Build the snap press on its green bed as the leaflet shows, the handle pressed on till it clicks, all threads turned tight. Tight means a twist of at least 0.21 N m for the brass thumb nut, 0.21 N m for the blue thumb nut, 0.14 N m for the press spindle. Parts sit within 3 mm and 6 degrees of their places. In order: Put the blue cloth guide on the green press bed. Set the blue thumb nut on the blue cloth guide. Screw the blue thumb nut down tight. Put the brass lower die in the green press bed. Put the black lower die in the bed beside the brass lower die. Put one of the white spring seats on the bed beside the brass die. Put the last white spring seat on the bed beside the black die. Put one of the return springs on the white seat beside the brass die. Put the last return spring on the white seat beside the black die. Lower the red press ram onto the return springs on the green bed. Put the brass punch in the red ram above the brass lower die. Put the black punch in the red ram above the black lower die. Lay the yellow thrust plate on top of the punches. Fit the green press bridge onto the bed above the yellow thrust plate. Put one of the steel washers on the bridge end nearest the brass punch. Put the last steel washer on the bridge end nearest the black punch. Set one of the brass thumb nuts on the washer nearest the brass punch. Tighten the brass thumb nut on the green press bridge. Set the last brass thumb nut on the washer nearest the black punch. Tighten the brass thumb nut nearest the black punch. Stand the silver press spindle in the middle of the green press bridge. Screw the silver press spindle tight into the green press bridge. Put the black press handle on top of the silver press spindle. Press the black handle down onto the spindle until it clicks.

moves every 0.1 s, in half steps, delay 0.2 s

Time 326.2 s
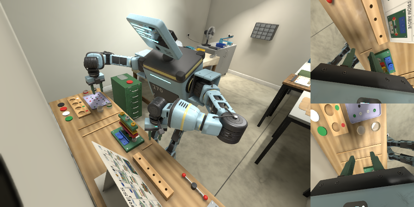C535 R409635470501600500576500566046e407599544 L513651381499600501400499496042e585595352

L577534436498470499500
L576534435498470499500
L576534435500470500500
L576534438500468500500
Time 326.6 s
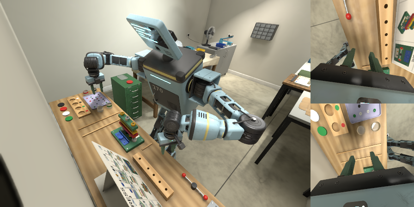C535 R409634470501600500576500566046e407599544 L529659366499600501404500472042e606599356

L576534438498468499500
L573536440499472497500
L565536444500474500500
L545534460500480500500
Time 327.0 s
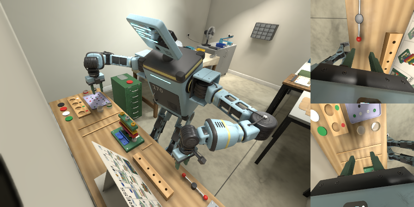C535 R409634470501600500576500566046e407599544 L546667352499600500413500450042e622601363

L521532483
L505524496498498499500
L500514500
hold
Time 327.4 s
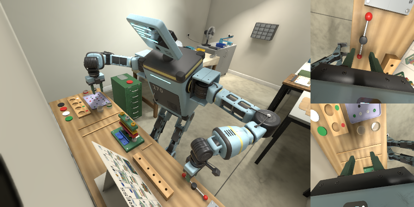C535 R409634470501600500576500566046e407599544 L557674344500600501421500438042e628602367

hold
hold
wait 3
L510502488
L522508476
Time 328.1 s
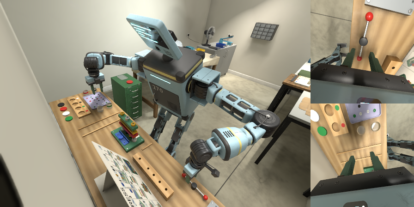C535 R409635470501600500576500566046e407599544 L557676344500600500422500438042e628602367

L524518478
L516528482
L508536491
L501538498
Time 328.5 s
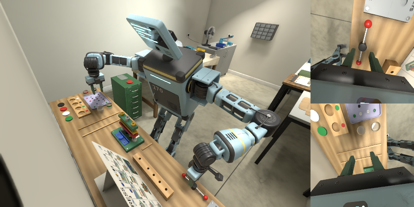C535 R409634470501600500576500566046e407599544 L560678340500600500422500438042e629602368

L500532500e490502493
L500522500e492498495
L498510499
hold
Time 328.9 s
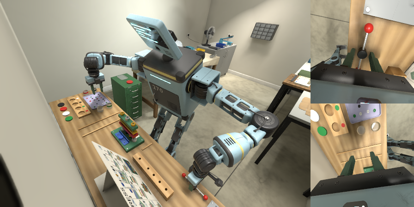C535 R409634470501600500576500566046e407599544 L561686339500600500421500438042e628603367

L500500500
L502500501500500500477
hold
L500500500
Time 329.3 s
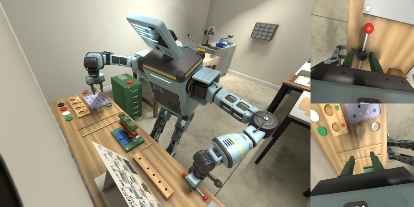C535 R409635470501600500576500566046e407598544 L561687339500600500421500438042e627603367

hold
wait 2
L496474502
L487448508
L463440531500498500500
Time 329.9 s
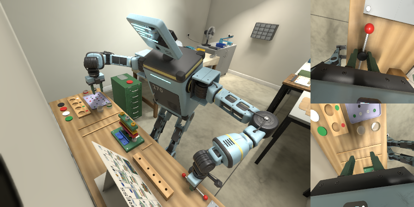C535 R409635470501600500576500566046e407598544 L561687339500600500421500438027e627603367

L441448555
L428454563
L424458565
L426458566500498500500e444492468
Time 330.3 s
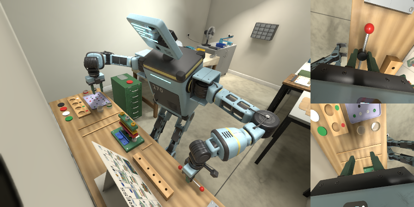C535 R409634470501600500576500566046e407598544 L554676345500600500422500437027e626602366

L426458566
L424458565
L426460566
L426460566
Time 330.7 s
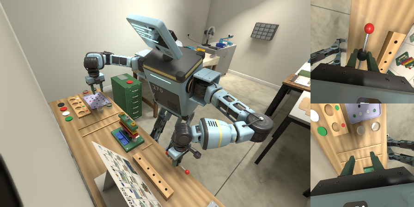C535 R409635470501600500576499566046e407599544 L537666360500600499423500437027e614601359

L426460566500498500500e407482478
L424458565e402478482
L424458565e397480490
L426460566e397480497
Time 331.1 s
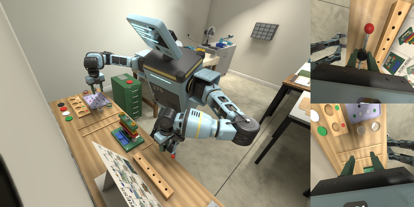C535 R409634470501600500576500566046e407598544 L521658375500600500423500436027e594599353

L426458566e397476505
L426460566e397478512
L424458565499498502500e399474520
L424458565e402472527
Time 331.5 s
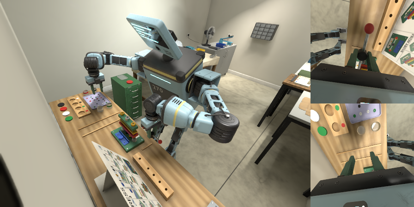C535 R409635470501600500576499566046e407599544 L504649390501600500423500436027e571594352

L426460566e403472535
L426460566
L426458566
L431462562502498501500
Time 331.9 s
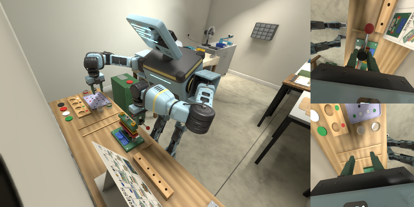C535 R409635470501600500576499566046e407599544 L488640404501600499424500435027e549588358

L441468555
L461490534
L483512515
L496516502
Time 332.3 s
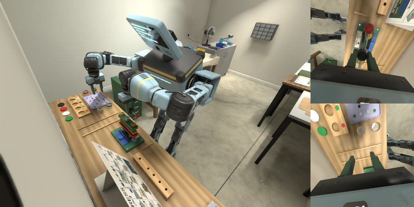C535 R409635470501600500576500566046e407599544 L472631418501600500424500434027e531583369

L498508499
hold
hold
hold
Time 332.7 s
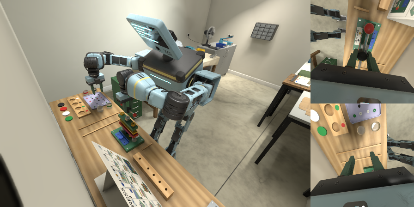C535 R409635470501600500576500566046e407599544 L470634420500600500424500434027e529584370

hold
hold
L497508491502502501500
L491518485
L493526488502502501500
